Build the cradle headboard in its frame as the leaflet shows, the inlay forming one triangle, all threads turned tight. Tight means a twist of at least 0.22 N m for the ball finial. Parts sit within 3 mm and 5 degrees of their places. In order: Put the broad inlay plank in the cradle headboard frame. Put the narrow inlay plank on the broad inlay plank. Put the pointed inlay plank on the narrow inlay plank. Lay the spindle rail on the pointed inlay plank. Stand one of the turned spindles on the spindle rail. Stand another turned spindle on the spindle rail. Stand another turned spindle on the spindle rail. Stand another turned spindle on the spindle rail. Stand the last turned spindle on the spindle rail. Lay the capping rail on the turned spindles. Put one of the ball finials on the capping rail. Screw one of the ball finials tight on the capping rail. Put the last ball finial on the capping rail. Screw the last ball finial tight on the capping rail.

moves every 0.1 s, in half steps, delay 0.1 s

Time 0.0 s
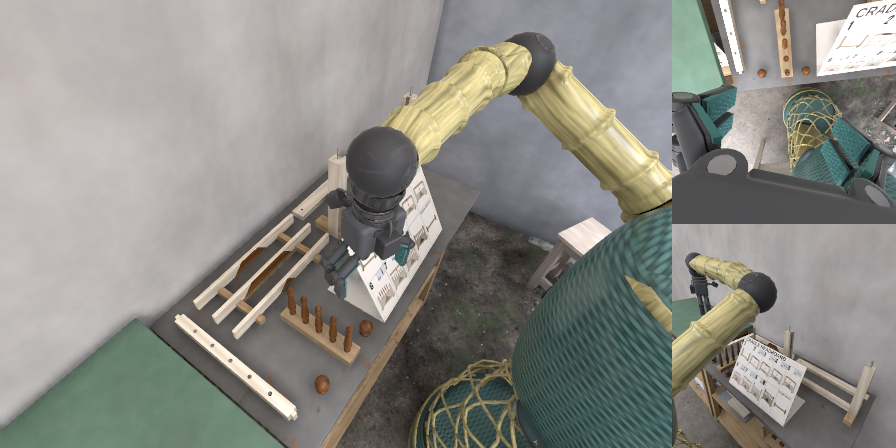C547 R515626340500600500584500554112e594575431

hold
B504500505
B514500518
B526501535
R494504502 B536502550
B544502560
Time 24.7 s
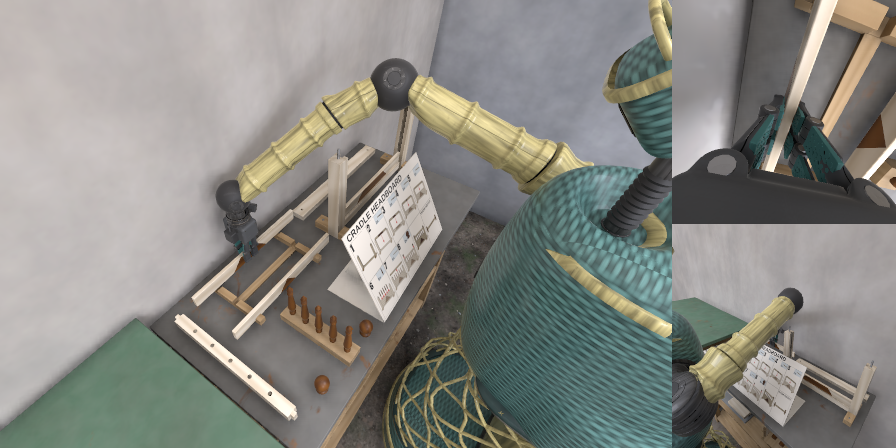C547 R438713422500600501582500443012e538595454

R549430544e551432536
R560432554500502500500e560430542
R566434555499502498500e566436547
R567436556499504498500
R566438559
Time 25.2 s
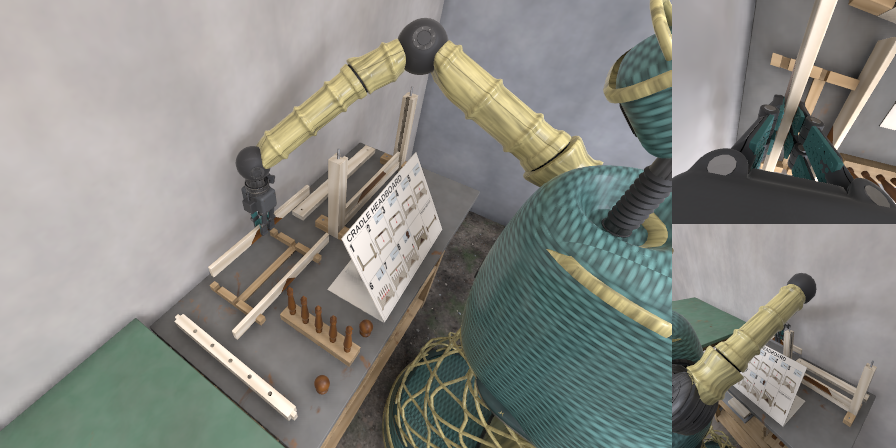C547 R454695436499600500581501441012e554577466

R567438561501502497500
R566438559501502497500e573452537
R566436559501504497500e577452535
R567436556e578456534
R568438558499502498500e581460535
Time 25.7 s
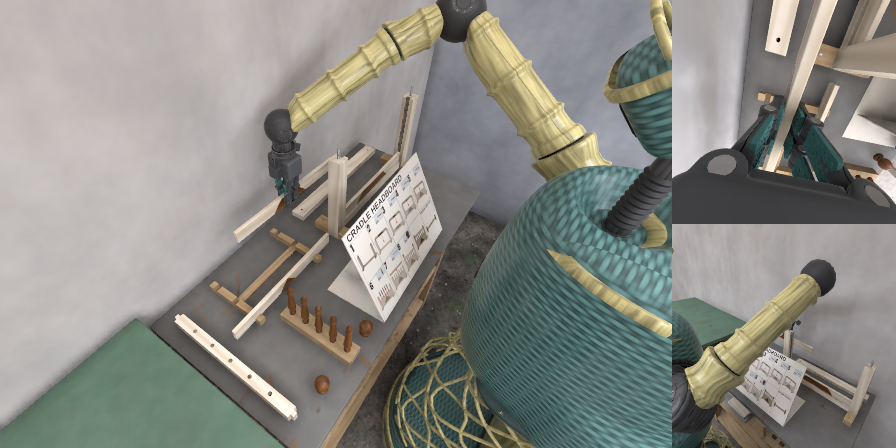C547 R472678452500600501580501439012e575564477

R567438556499502498500e582464532
R565436557e582468529
R565436557502502499500
R567438556501504497500
R567438556
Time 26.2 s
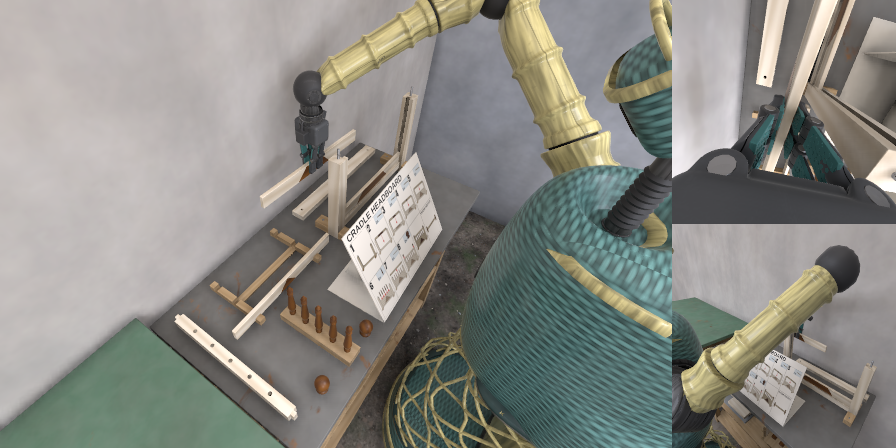C547 R489661468500600501578501438012e598555485

R568438558
R570438557e589480517
R570440554e588482513
R572440550e588486513
R576442552500498500500e591492514
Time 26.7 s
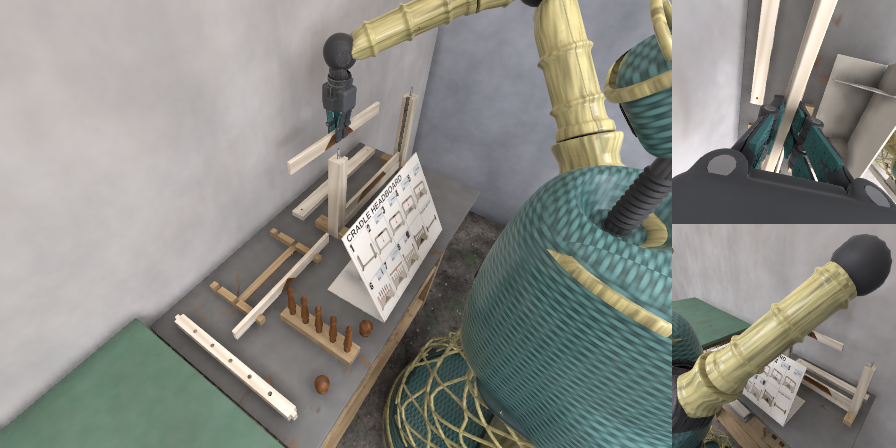C547 R509645483500600500578500437012e623550490

R580448550500496500500
R583450548501496497500
R583456545501494497500
R580466540501494497500
R563486530501494497500
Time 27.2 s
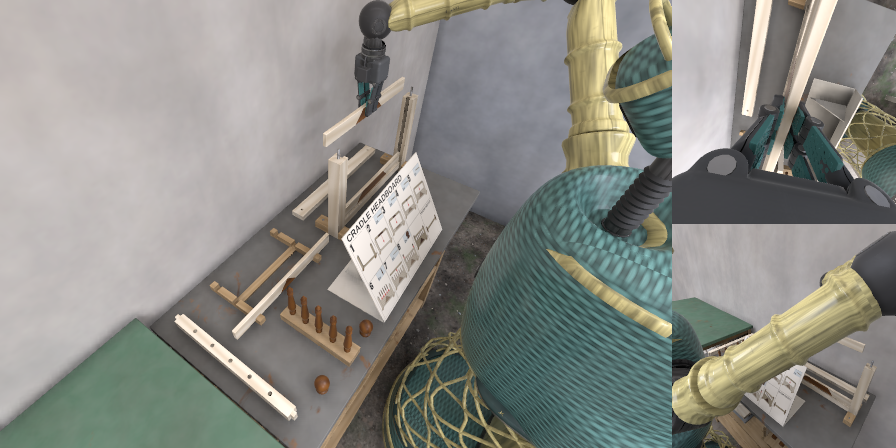C547 R530633495500600500581501441012e649552494

R542502520
R518506509
hold
R501498497500500500500
hold
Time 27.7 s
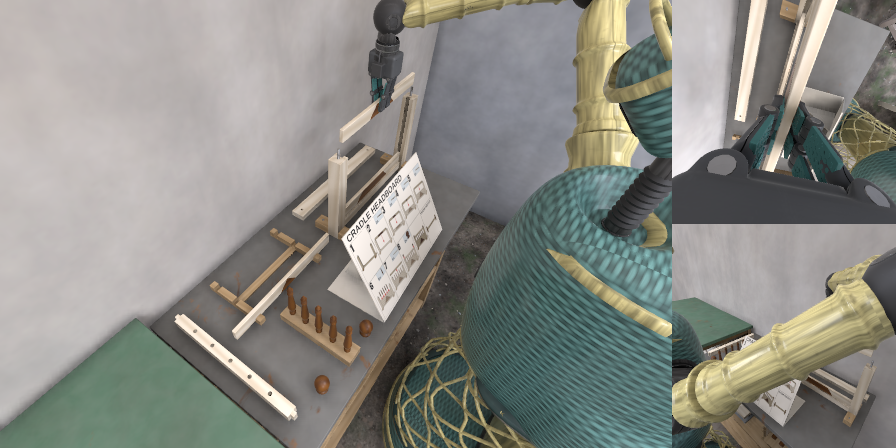C547 R536633498500600501582500443012e654554495

R500502500
R500516500
R500530500
R499538498
R499538498
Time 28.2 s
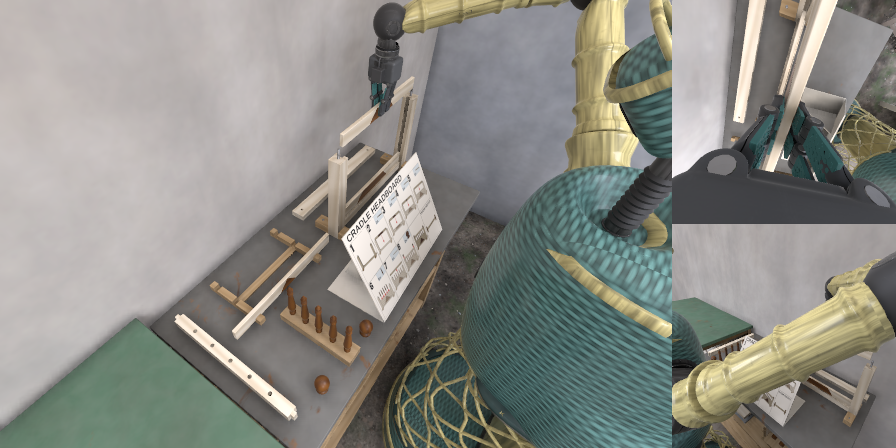C547 R536639498500600500582500443012e654555497

R499532498
R499524498e495502503
R499518498e496500501
R501512497e498502501
R502506499e501502502
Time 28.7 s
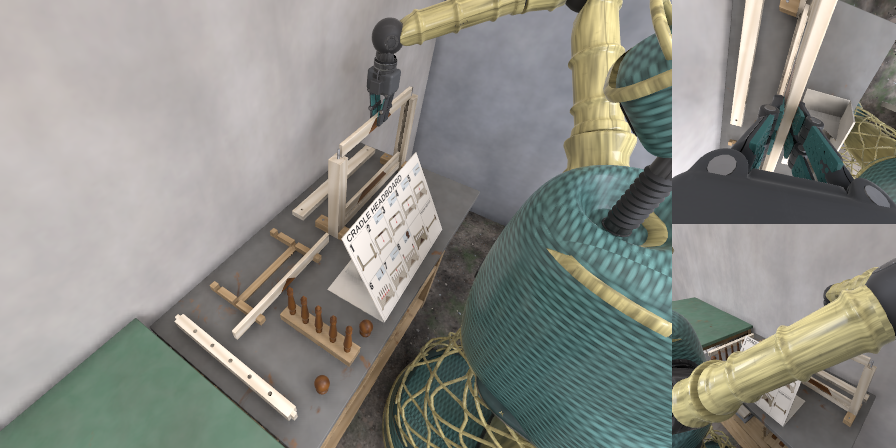C547 R536645498500600500582500443012e652557498

R500502500500500500500
hold
hold
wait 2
R499524498
R499550498
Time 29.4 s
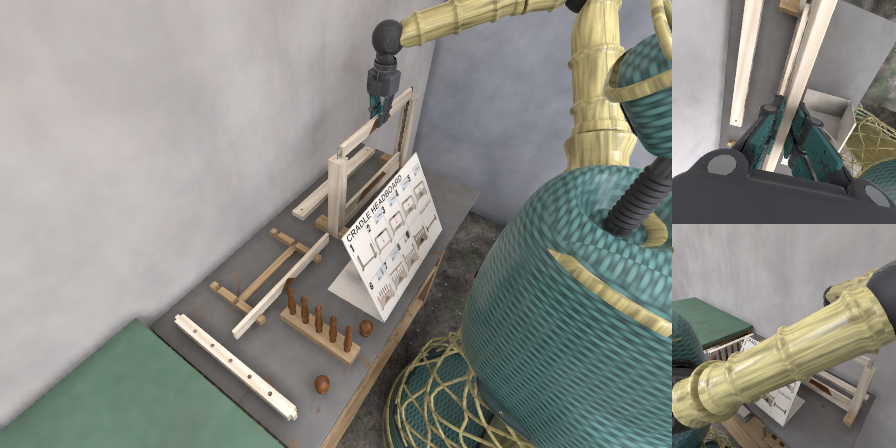C547 R536646498500600500582500443012e652557499

R500574500
R500586500
R500592500
R502592499
R500592500e471524515
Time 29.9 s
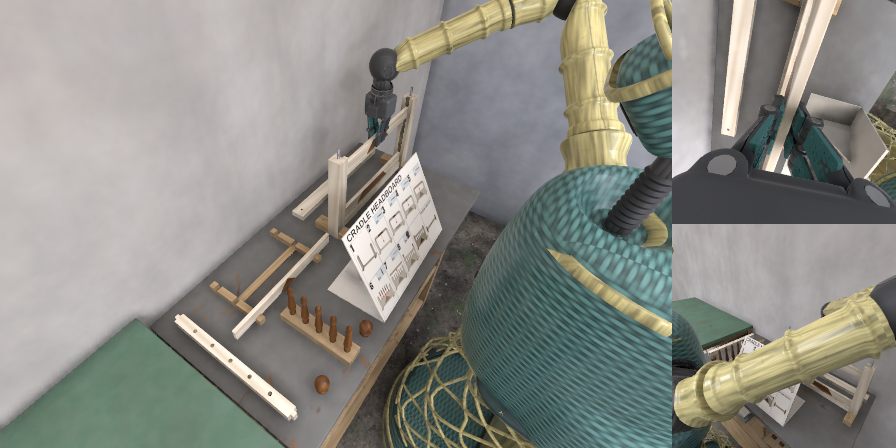C547 R536669498501600500582499443012e646564504

R501592497
R501592497
R499590498
R500576500
R500560500
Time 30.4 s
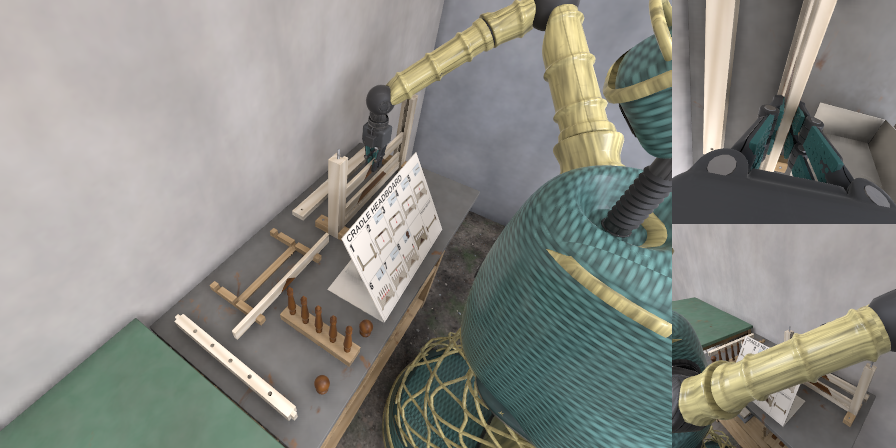C547 R536691498501600500582500443012e638571507

R500538500
R499520498
R502508499
hold
hold
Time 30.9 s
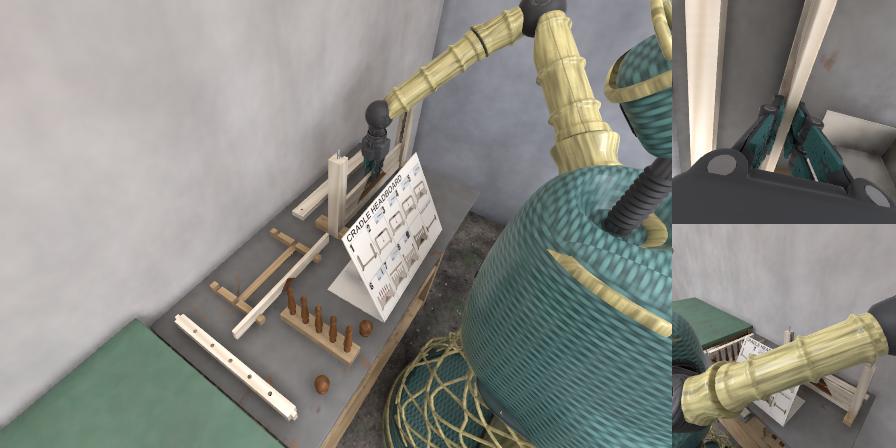C547 R536701498500600500582500443012e634575509

R500502500499500498524
hold
R499500498500500500500
R499492498
R502470499
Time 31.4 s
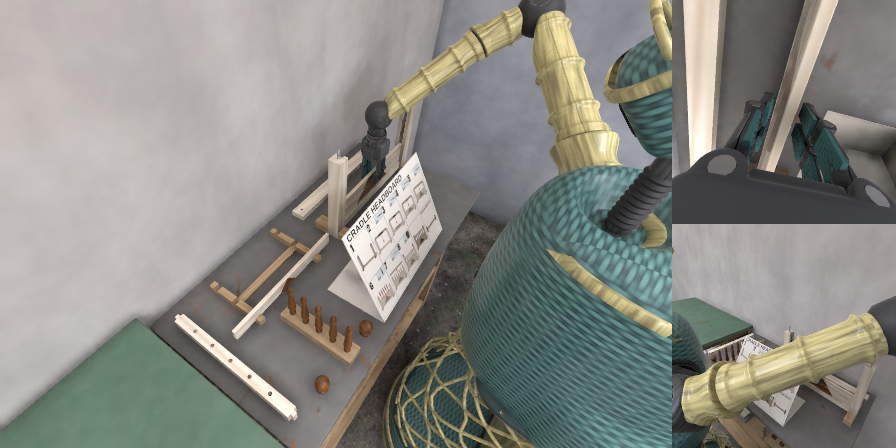C547 R536701498500600500582500443036e634574509

R501446494
R500434471
R498432443500498500500
R496438423e497452471
R493442411
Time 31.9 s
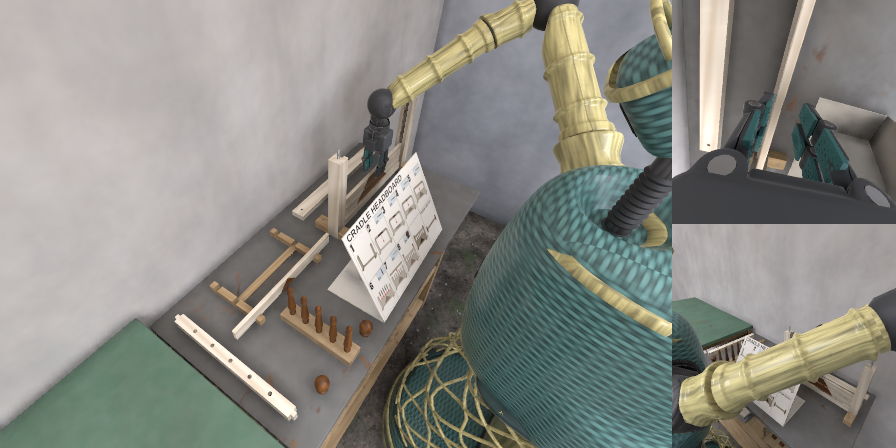C547 R536688492500600500582500443036e639568506

R490446406499498498500
R489450404499498498510
R483454403
R475458401
R466464400
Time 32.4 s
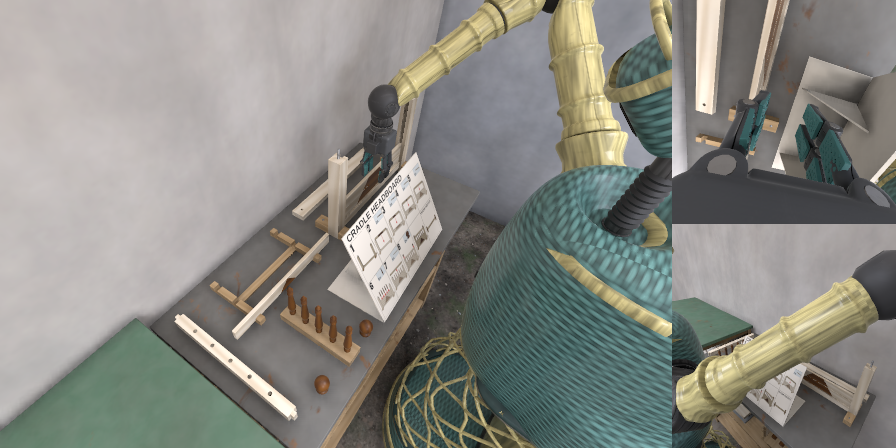C547 R533673464500600501583500444046e631553494

R459472403
R451482405e427472455
R443492408e416476453
R435506411e407488454
R429518415e401498456
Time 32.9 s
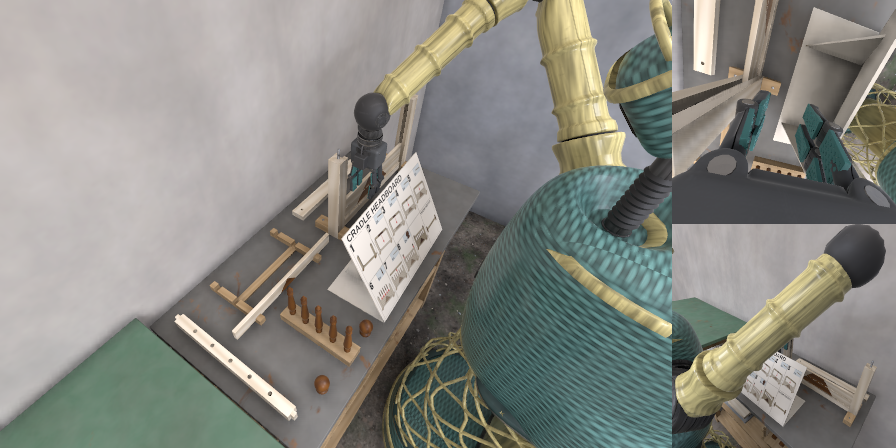C547 R521667439501600501583500444046e609546482

R424528423e396508457
R423534429e397514458
R422540434e399522457
R417544438499502503500
R416548443
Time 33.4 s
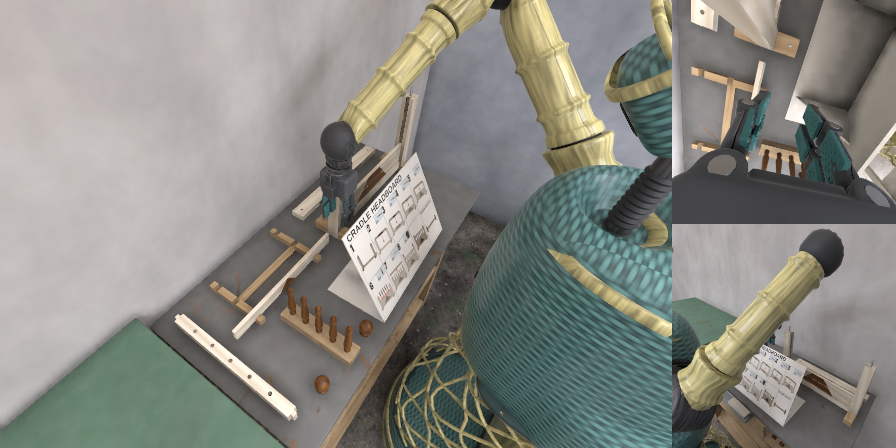C547 R501676419501600501583499444046e582550469

R415550446
R413550450e411546457
R414552452e414550454
R419556455e421554457
R426558461e428554461
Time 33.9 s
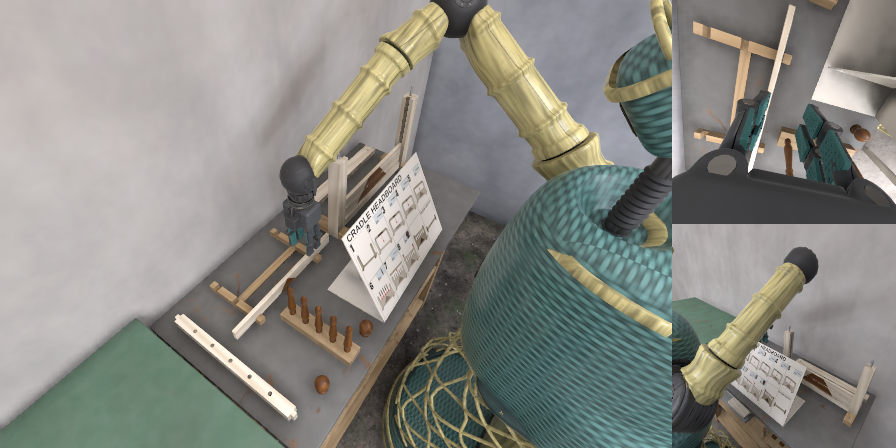C547 R478689405501600501583500443046e558563457

R443552473e445546472
R466542485e463534481
R484524494e484516491
hold
R500500500498502501500
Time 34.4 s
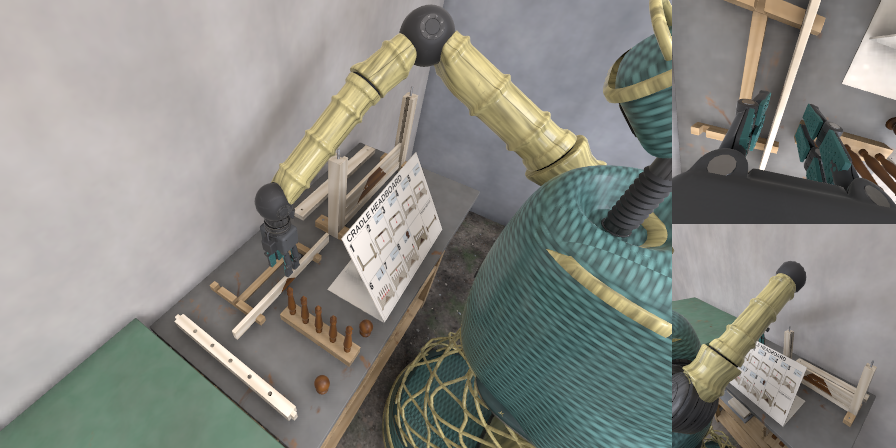C547 R468699399500600501583500444046e549571452

hold
R500504500500500500500
R500518500
R500536500
R500550500
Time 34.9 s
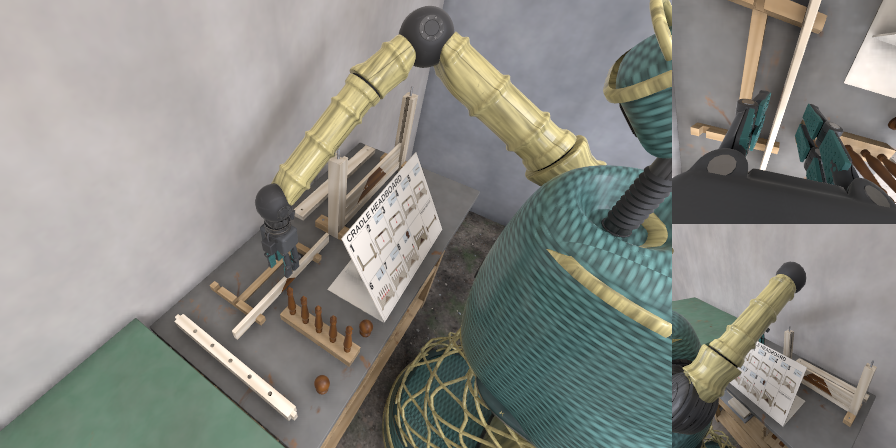C547 R468702399500600500582500443046e548573452

R500556500
R500558500e479526490
R500558500
R500546500
R500534500
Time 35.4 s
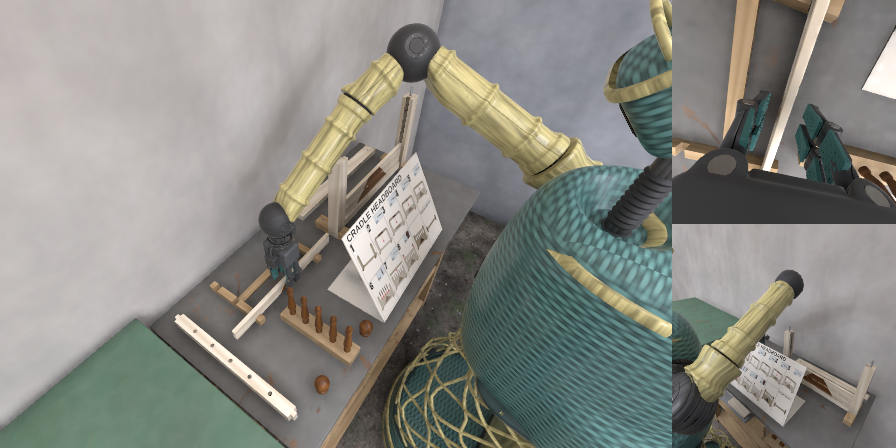C547 R468716400500600500582500443046e543580451

R500516500
hold
hold
R500500500500500500460
R500500500500500500460
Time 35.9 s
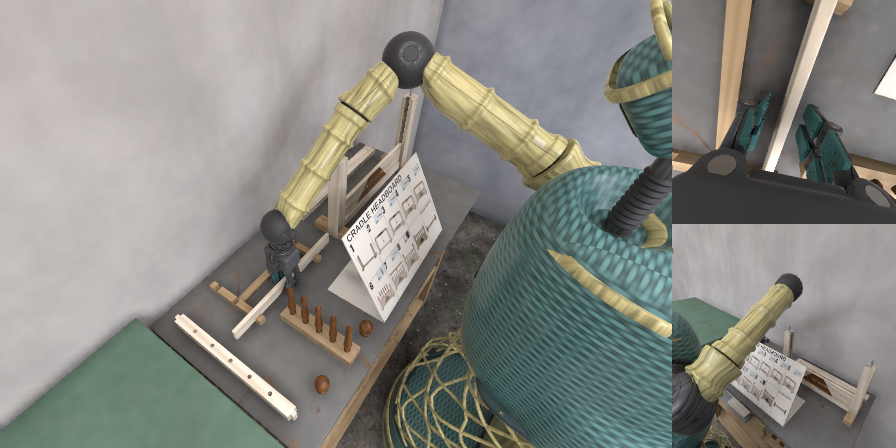C547 R468720400500600500582500443046e541582450

R500500500500500500460
R502500499500500500478
hold
R500500500
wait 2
R500478500
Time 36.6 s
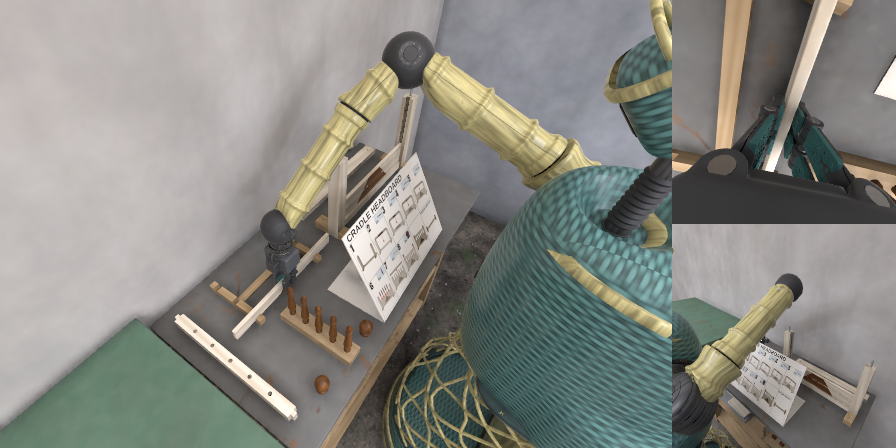C547 R468721400500600500582500443012e541582451

R499456503
R490436517500496500500e524470515
R480426535500492500500e529474526
R477420556500492500500e538476539
R484420569500492500500e543478546
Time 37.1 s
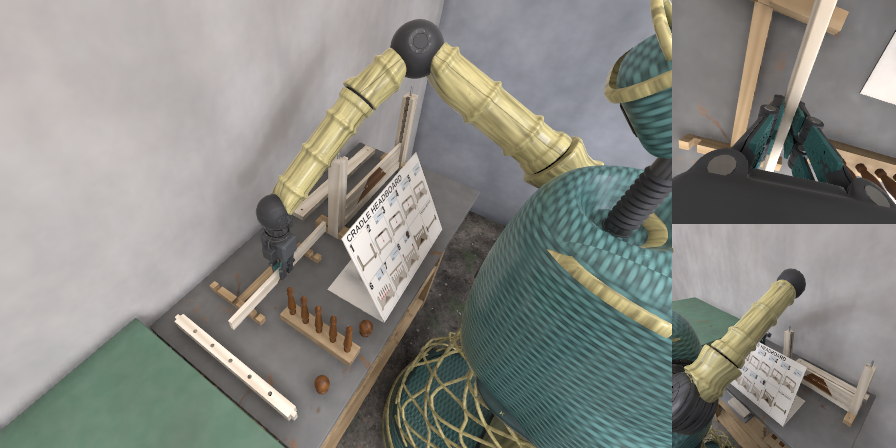C547 R465706405500600500584500446012e548575456

R497422574500494500500e548474547
R510426575e556470547
R522428576e562468545
R531428578e566466545
R538430578500502500500e571466544
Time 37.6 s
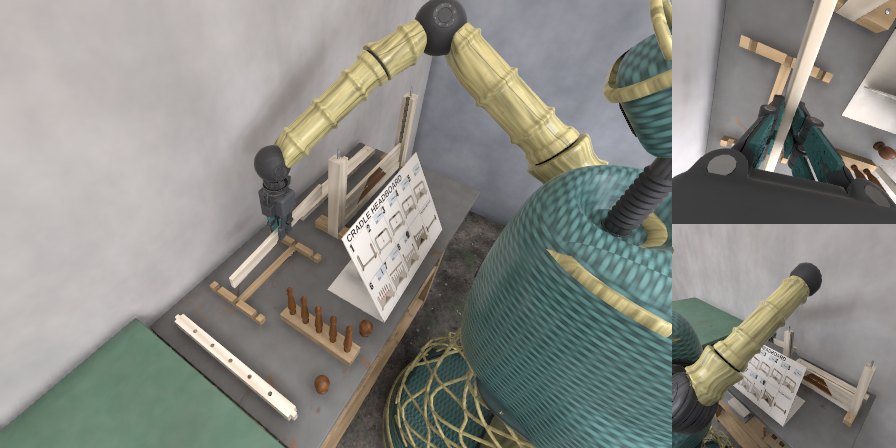C547 R467685426499600500586501449012e565567470

R542434577502504499500e571466541
R546436575501506497500e573470537
R549436573e575472536
R552436574500504500500e579474536
R555436574500506500500e580474533
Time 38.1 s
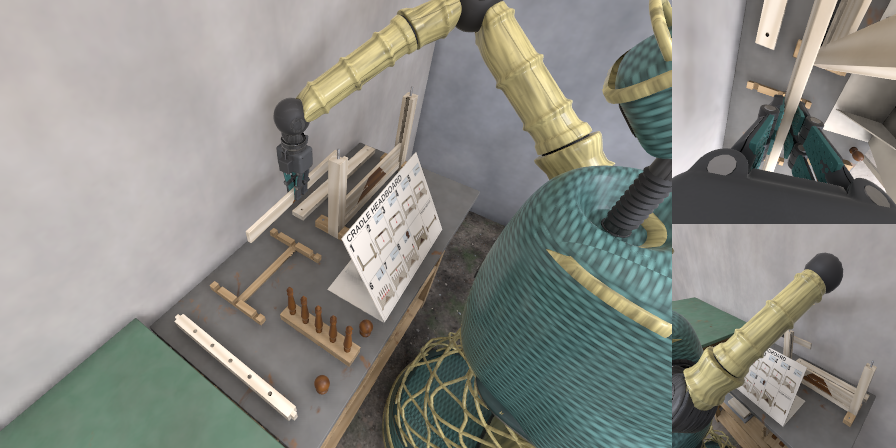C547 R479667446500600500584500446012e586559481

R556440573501506497500
R558440572501504497500
R562442571502504499500
R566442569502504499500
R569444567e586486520
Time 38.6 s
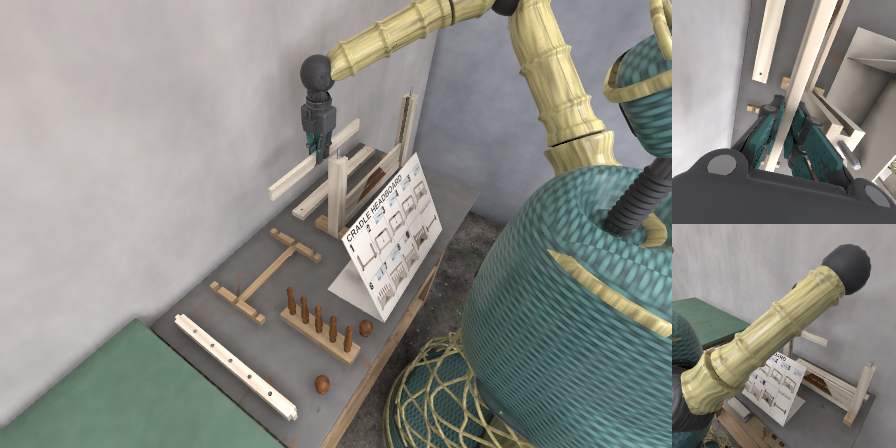C547 R493653464499600500582501443012e604555488

R570448564499502498500e586488517
R572450565
R578452563
R582456561
R583458560
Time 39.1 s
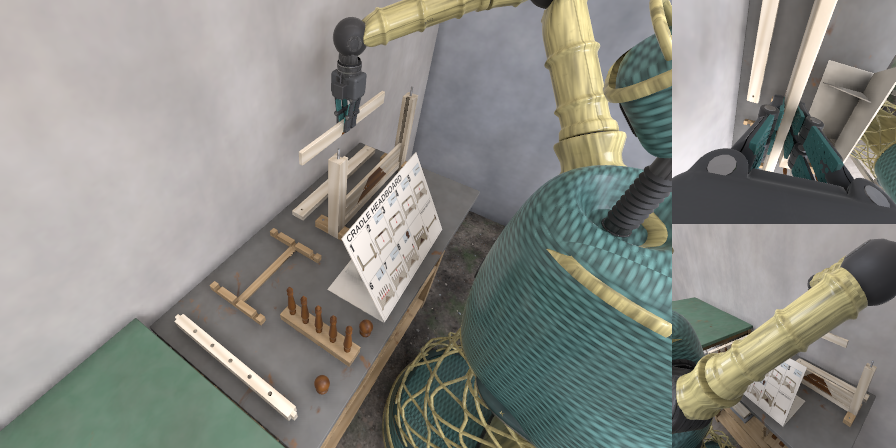C547 R515637484499600499581500442012e635553495

R586466556
R582478551502498499500
R562496538
R540510524
R517512510
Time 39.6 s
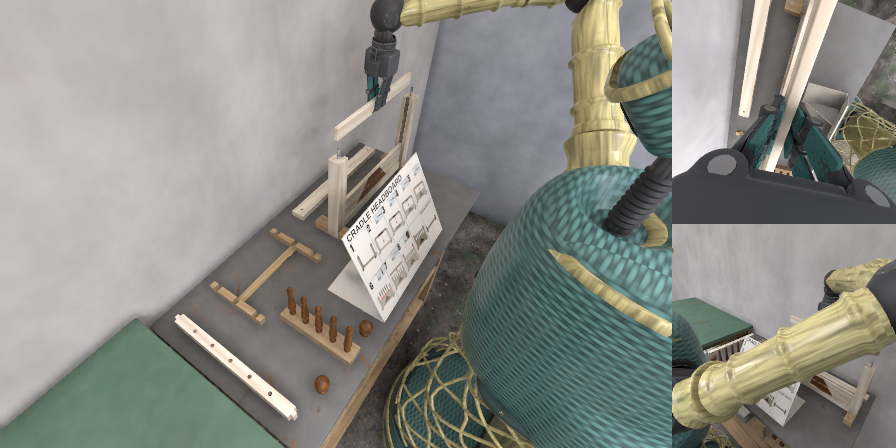C547 R535632497499600500582501443012e655558499

R504504502
hold
hold
R499520498
R500542500
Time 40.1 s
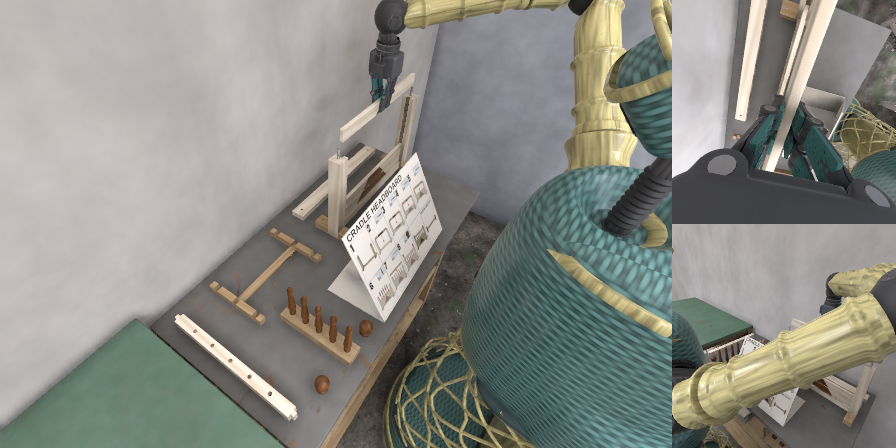C547 R536633498500600500582500443012e655559499

R500550500
R499544498
R501532497e492502503
R501520497e493500500
R501510497
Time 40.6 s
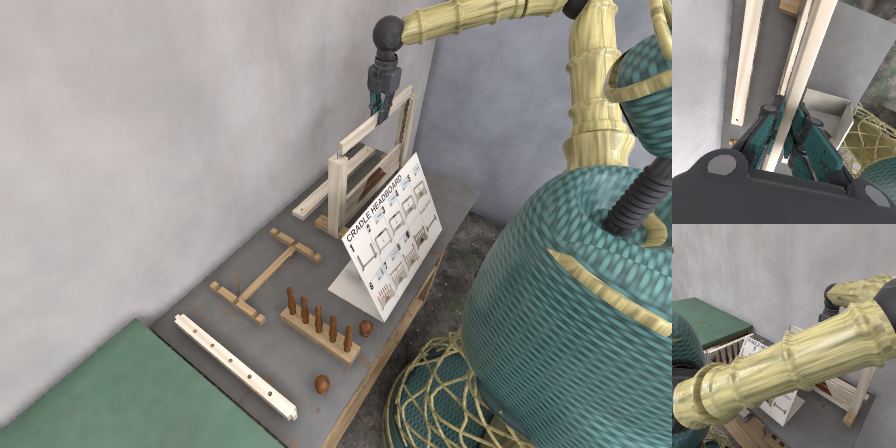C547 R536645498500600500582500443012e654561501

hold
R500500500499500498500
R499498498
hold
hold
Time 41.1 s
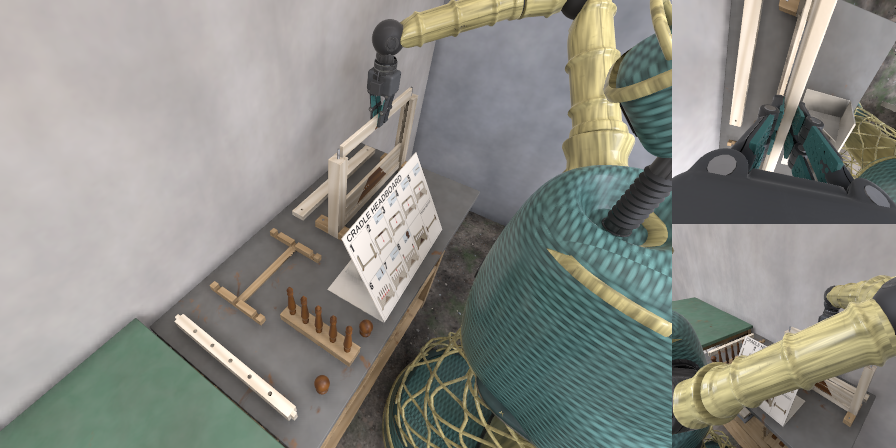C547 R536646498500600500582499443012e653561501

hold
R500524500
R500550500
R500574500
R500586500
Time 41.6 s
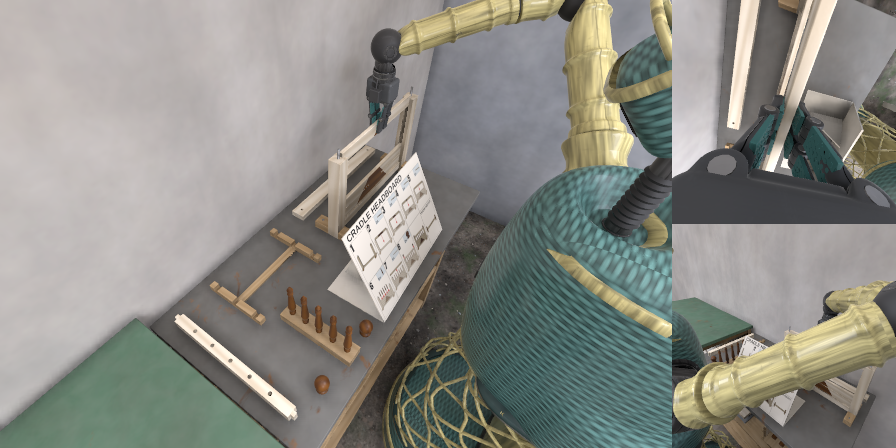C547 R536656498501600500582499443012e651564503

R499592498
R499594498501500502500
R499592498
R500590500
R500578500
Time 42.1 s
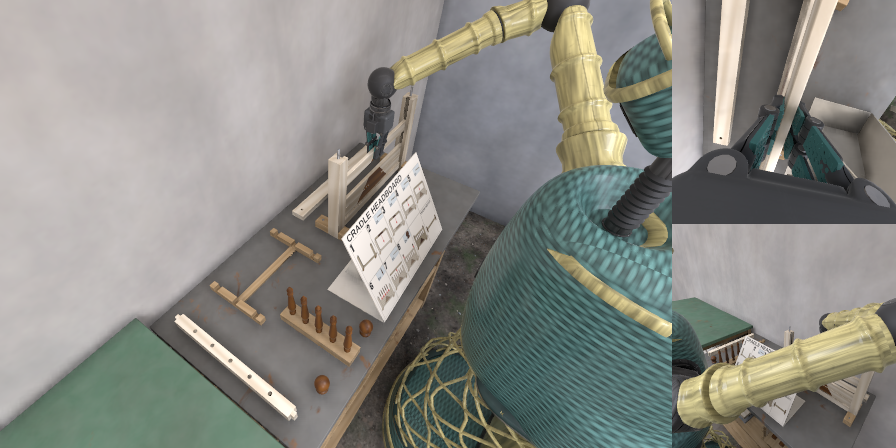C547 R536681498501600500582500443012e644572508

R499560498
R499536498
R500522500
R500510500
hold
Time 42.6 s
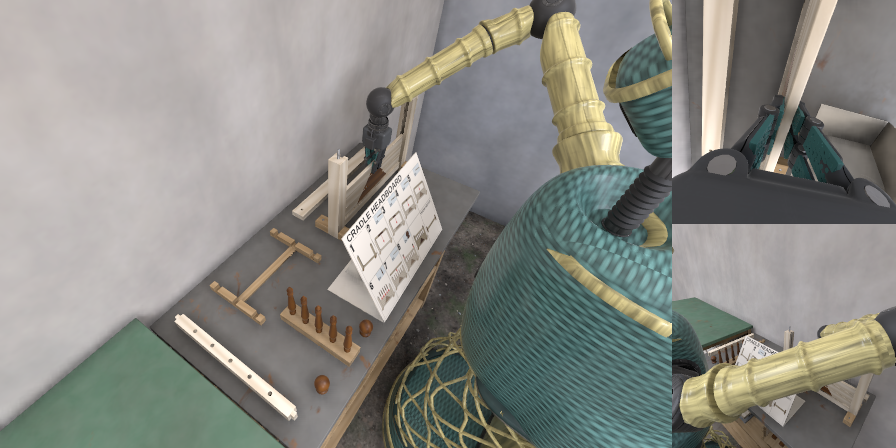C547 R536691498500600500582500443012e641576510

hold
R500502500502500499524
hold
R499498498
R501490497
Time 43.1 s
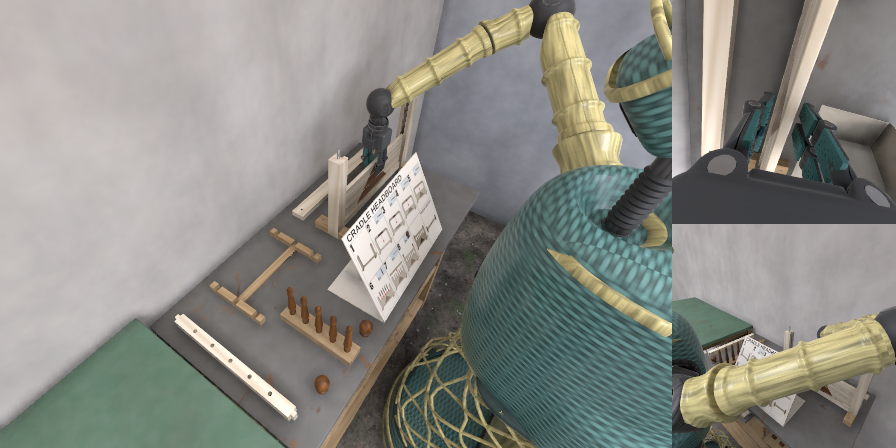C547 R536691498500600501582500443036e641576510

R502470499
R499446498
R495420496
R493406490499498498500
R485398481499494498500
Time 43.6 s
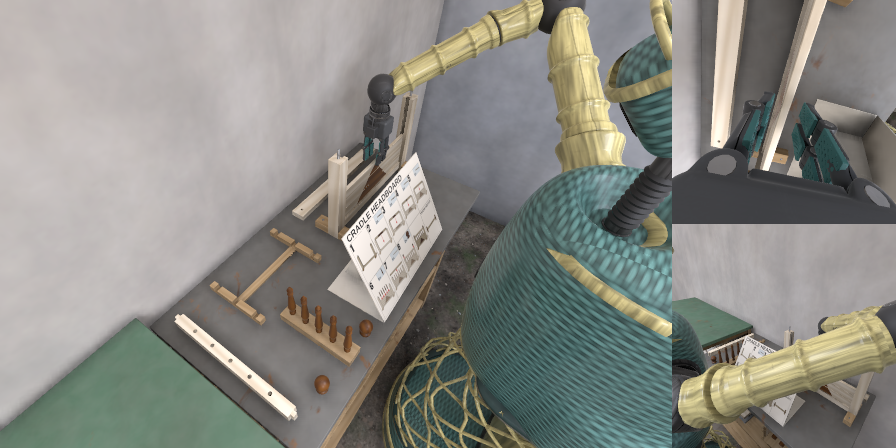C547 R535675497500600500583500444036e646570507

R478400471500492500500
R468406459500490500500
R460410447499488498500e470456470
R453420437499484498500
R448430429500482500500
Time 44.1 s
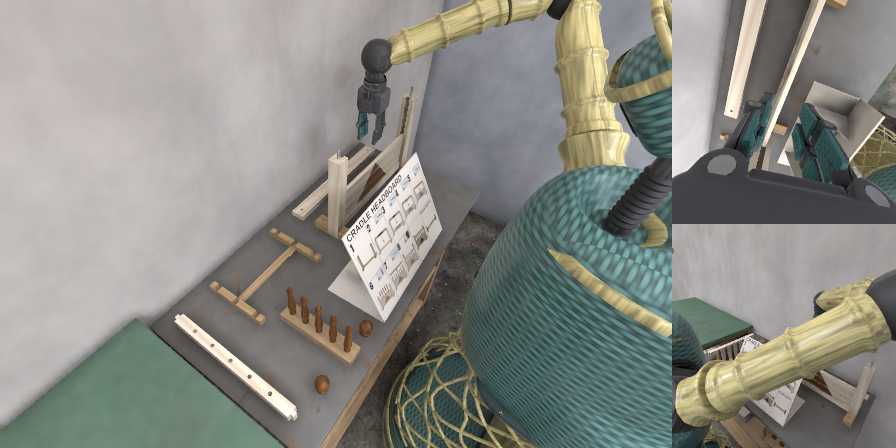C547 R526650485500600500588500453036e641559500

R444442424500480500500
R443452423500480500500
R441460416500478500500
R443468418500478500500
R464482450498486501500e460506498
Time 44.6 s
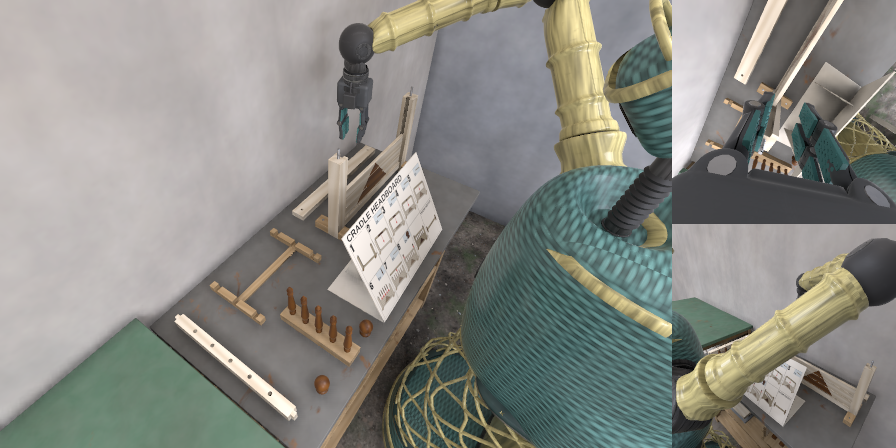C547 R511637464501600501596500471036e625552492

R489496483e488534525
R502502503498500501500e501548538
Re501550538
R499500498e498550537
Re496550534
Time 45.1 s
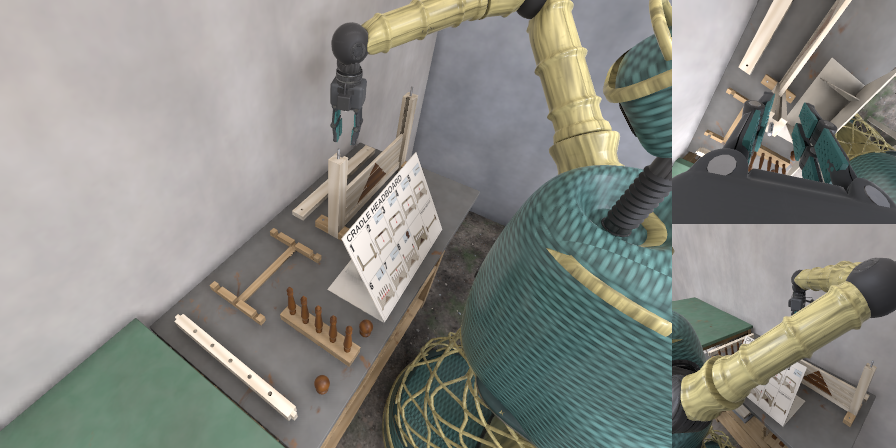C547 R510636461500600500596500473036e623563500

Re495550532
Re494550531
R500500500e492550527
Re492550524
Re491550523
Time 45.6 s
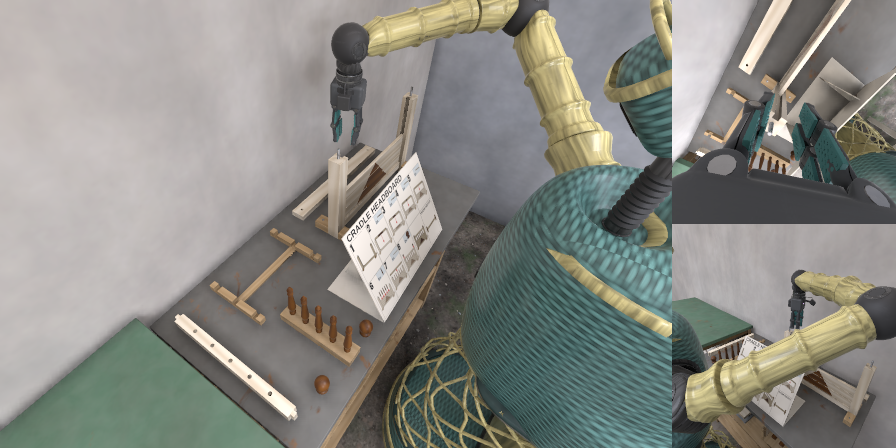C547 R510636461500600500596500473036e621576508

R499500498500500500509e487546521
R479496468500492500500e467510498
R455490429500482500500e433480473
R441492405502476499500
R439500401500474500500
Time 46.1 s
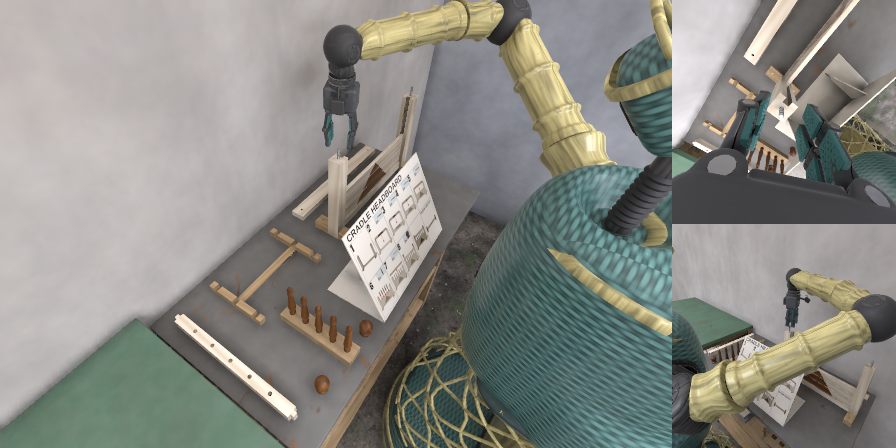C547 R502635449500600501599500484045e608578505

R442510406500474500500
R446516409500474500500
R446522406498474501500
R446528406498474501500
R447536410498474501500
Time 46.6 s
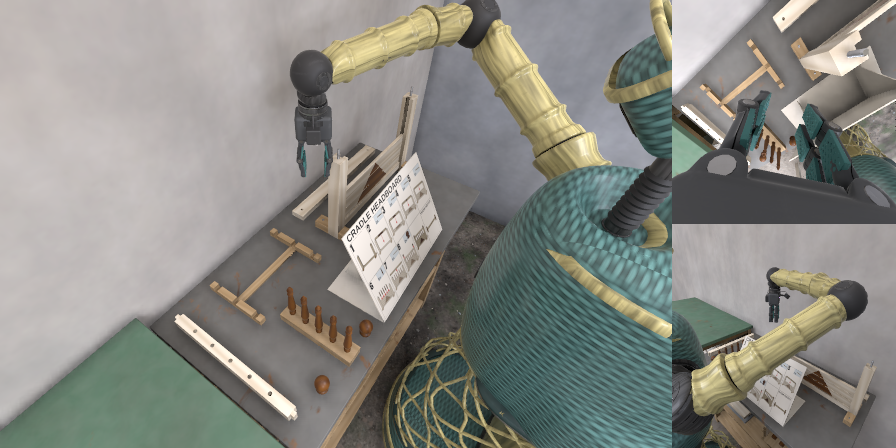C547 R487640423501600500600499509045e584578494

R447540410499474503500
R447544410501474502500e418526454
R451546413500476500500
R450548415498476501500
R451552417498474501500
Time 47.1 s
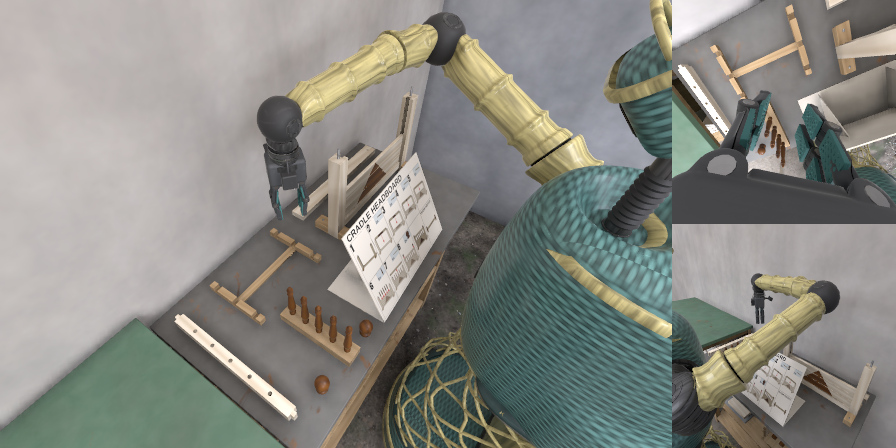C547 R473652399501600501595499533045e562584479

R451552417499474503500
R449556416499476503500
R451556417500476500500
R454558420500476500500
R454558420499476503500
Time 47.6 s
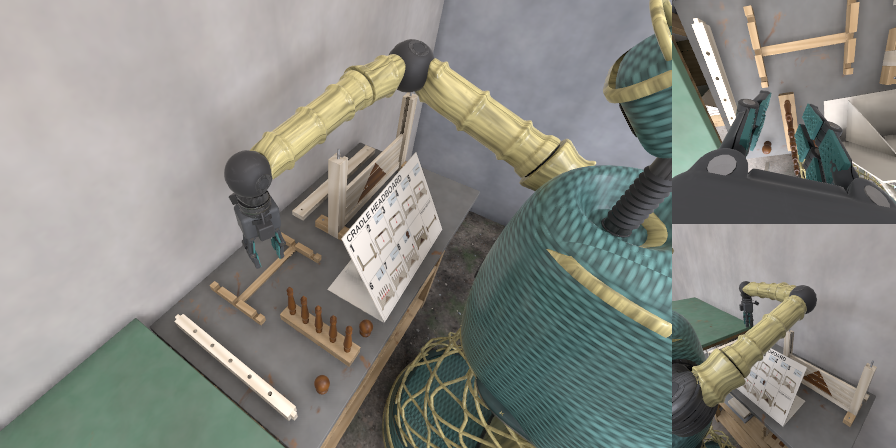C547 R460667376501600501584499554045e542594462

R454558420499476503500
R451560420499476503500e443564433
R451562420499476503500e446566430
R453564423498476501500e454556428
R454564425501476502500e458552423
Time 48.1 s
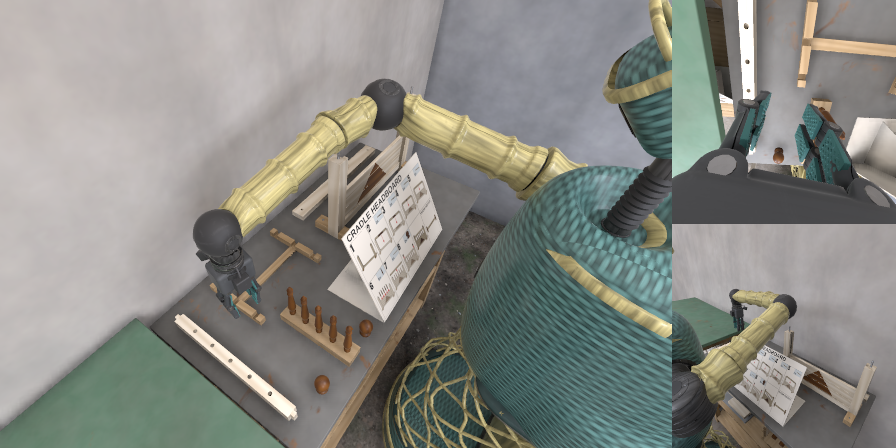C547 R447684354501600500570499572045e528609442

R458570430501478502500e463552424
R462574436499482503500e469554432
R473568456499486503500e479548451
R485550478499492503500
R494530494
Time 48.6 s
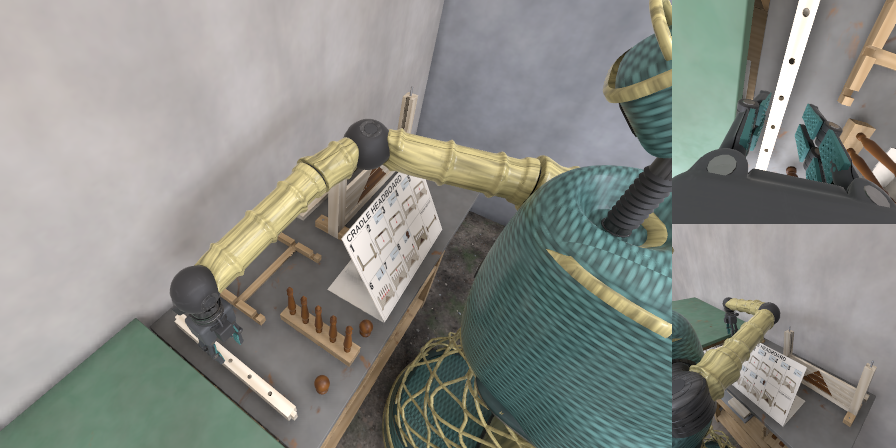C547 R439701340501600500558499582045e520622426

hold
R500502500
hold
hold
R500514500
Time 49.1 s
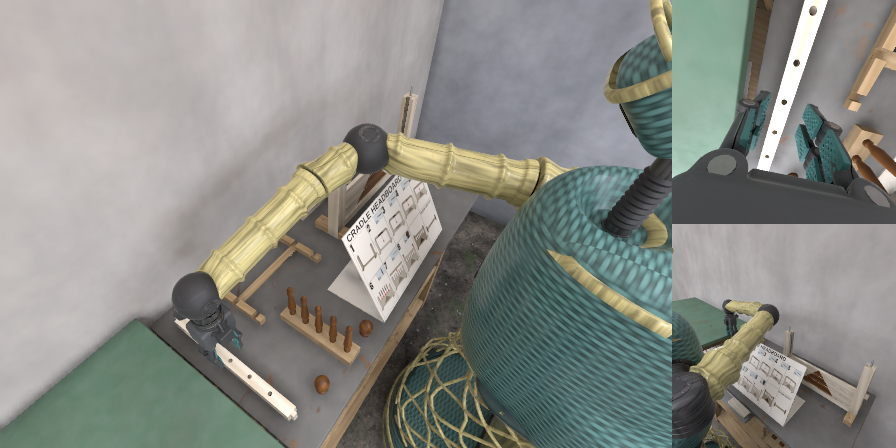C547 R438703339500600500558500582045e520623426

R500532500
R502548499
R500554500
R500558500
R500556500
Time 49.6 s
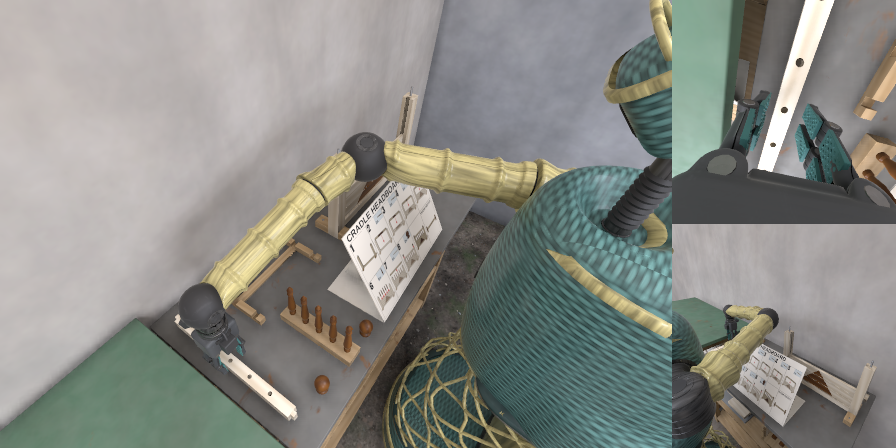C547 R438715339500600500558500582045e519630425

R500550500
R500538500
R500520500
hold
hold
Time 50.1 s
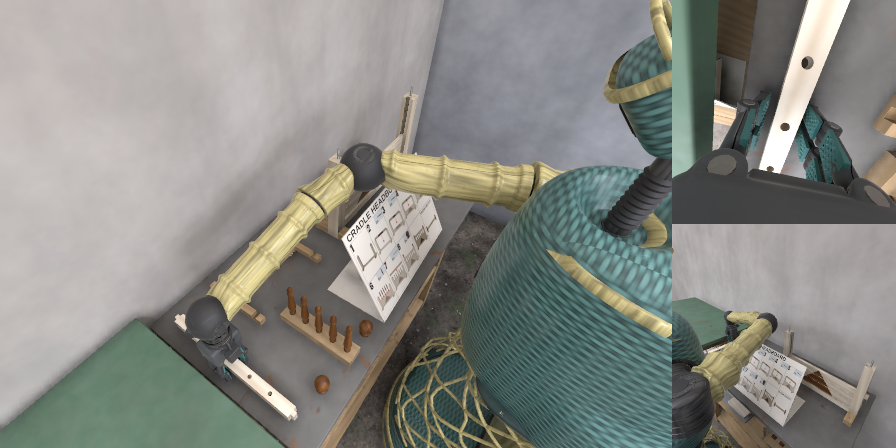C547 R438724339500600500558500582045e519635424

R501500502500500500460
R501500502500500500460
R502500499500500500460
R502498499500500500469
hold
